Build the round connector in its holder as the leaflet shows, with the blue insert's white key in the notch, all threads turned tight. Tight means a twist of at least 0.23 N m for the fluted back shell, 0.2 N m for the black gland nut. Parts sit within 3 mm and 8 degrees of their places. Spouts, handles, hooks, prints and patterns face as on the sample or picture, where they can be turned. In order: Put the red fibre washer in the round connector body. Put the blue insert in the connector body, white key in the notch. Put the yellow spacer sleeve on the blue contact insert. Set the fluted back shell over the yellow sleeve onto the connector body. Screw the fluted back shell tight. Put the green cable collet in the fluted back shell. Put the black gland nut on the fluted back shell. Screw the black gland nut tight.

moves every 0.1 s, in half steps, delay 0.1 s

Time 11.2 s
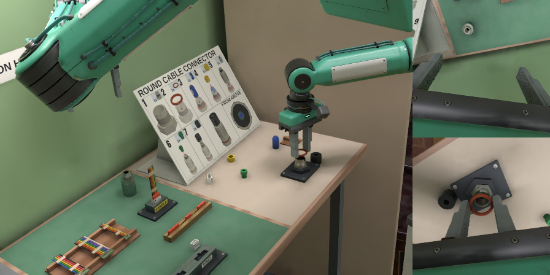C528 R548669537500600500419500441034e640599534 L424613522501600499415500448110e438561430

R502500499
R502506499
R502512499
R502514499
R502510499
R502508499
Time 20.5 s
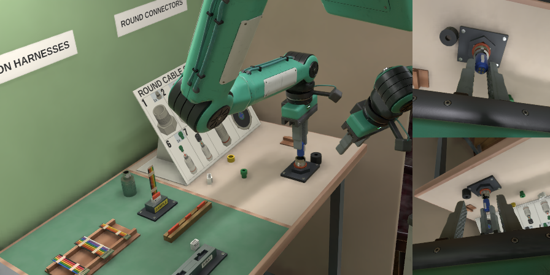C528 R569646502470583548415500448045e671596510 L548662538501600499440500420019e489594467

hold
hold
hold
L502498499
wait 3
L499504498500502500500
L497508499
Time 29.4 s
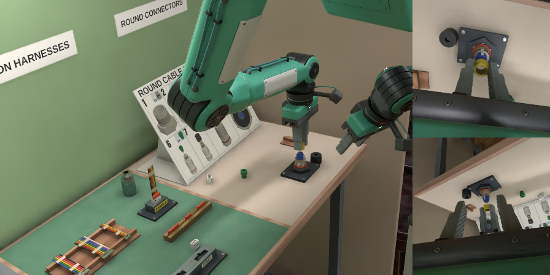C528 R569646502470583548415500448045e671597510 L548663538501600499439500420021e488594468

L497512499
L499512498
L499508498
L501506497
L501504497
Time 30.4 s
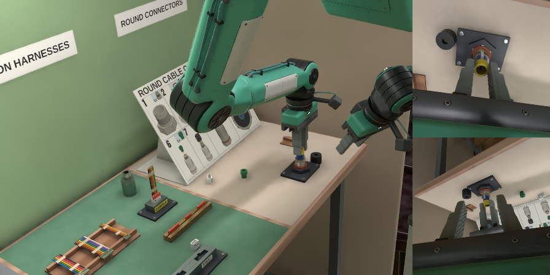C528 R569646502470583548415500448045e671597510 L548667538501600499439500421021e490594467

L501500497
L501502497
L501504497
L499502498500500500511
hold
hold
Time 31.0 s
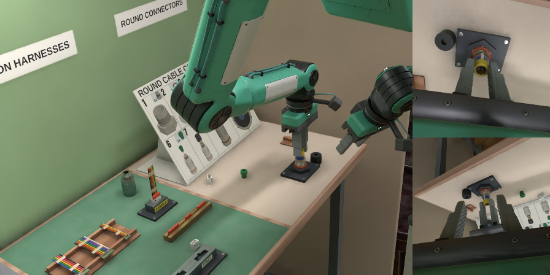C528 R569646502470583548415500448045e671597510 L548668538501600499439500420025e490594467

hold
L501496497500500500519
L502484499
L499468498
L484456490
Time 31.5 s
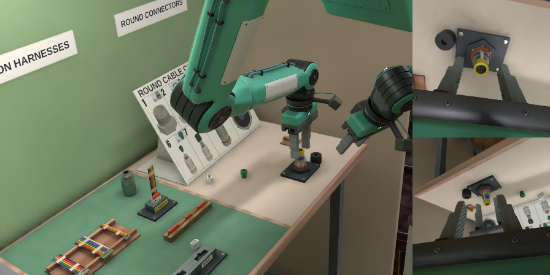C528 R569646502470583548415500448045e671597510 L548667538501600499439500421051e490594467

L466452481e456486484
L439466468e440482470
L417482459e429482453
L402490462e428480447
L397492469e433474451
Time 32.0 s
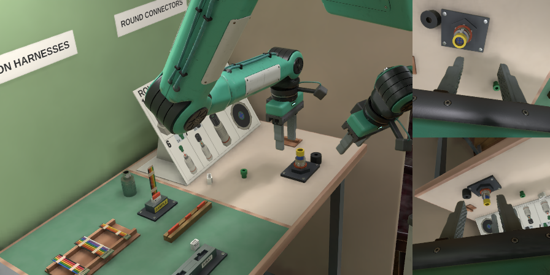C528 R569646502470583548415500448045e671596510 L535657532501600499439500421051e476591460

L393494480e435468456
L393496487e441466463
L391494492e445466467
L391494492e451466469
L393494496e457466472
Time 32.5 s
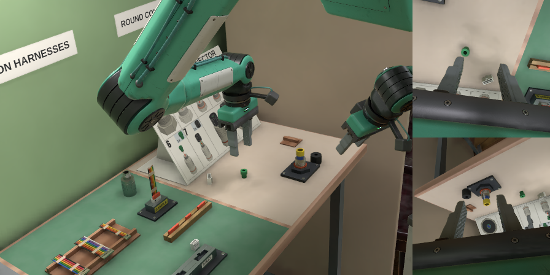C528 R569646502471583548415500448045e671597510 L505656527501600499439500421051e459582449

L392494499e460466478
L393494500501500502500
L393494500
L391492501
L391492501
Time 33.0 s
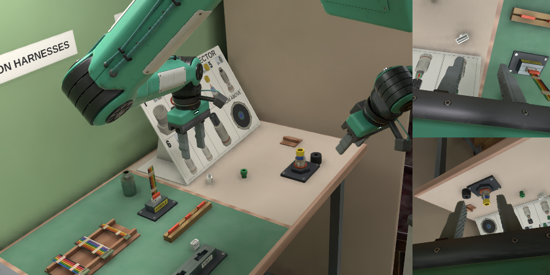C528 R569646502471583548415500448045e671597510 L475655527501600499439500421051e449573442

L393494500
L395494501
L397494500e482474505
L404498501
L426512499
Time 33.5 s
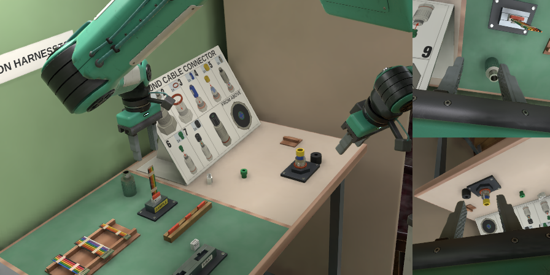C528 R569646502471583548415500448045e671596510 L445653528501600499439500421051e443566441

L450526498
L475526499
L493520499
L502512499
hold
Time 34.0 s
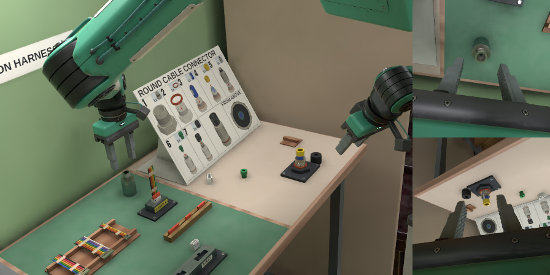C528 R569646502471583548415500448045e671596510 L433659528501600500439500421051e443567444

hold
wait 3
L504496500
hold
hold
hold
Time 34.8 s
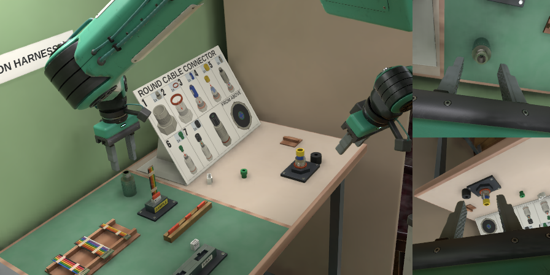C528 R569646502471583548415500448045e671596510 L433660528501600500439500421051e444567444

L504512498
L505528497
L506542499
L504548498
L504544498
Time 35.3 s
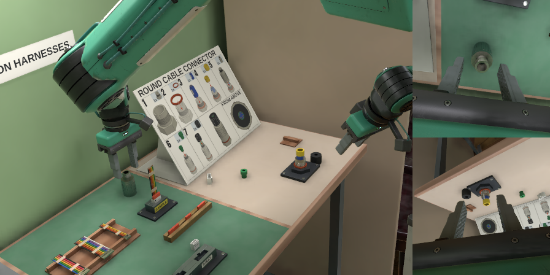C528 R569646502471583548415500448045e671596510 L434667528501600499439500421051e446569446

L502534499
L502522499
L501514497
L502506499
L503502501
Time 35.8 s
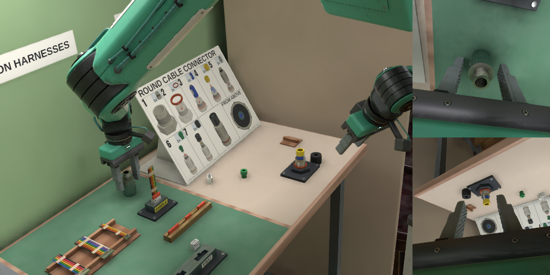C528 R569646502471583548415500448045e671596510 L434675528501600499439500421051e450573449

hold
hold
L501496497500500500476
hold
L502498499
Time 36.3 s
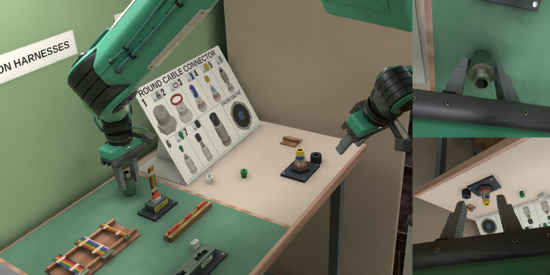C528 R569646502471583548415500448045e671596510 L433675528501600500439500421034e450573449

hold
L503496501
L502482499
L502464499501498502490
L506440499501494502500e472474480
L514424497500488500500
